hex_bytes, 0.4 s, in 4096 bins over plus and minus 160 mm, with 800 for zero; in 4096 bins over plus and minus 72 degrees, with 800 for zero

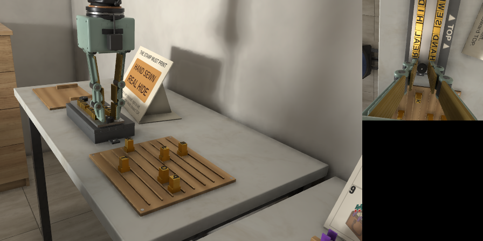R -178 301 814, 0 100 0, 82 0 57, 27. Camera 369, 2 36 93, 100 -6 0

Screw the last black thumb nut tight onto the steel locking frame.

7328137FE8007FA60ED3B
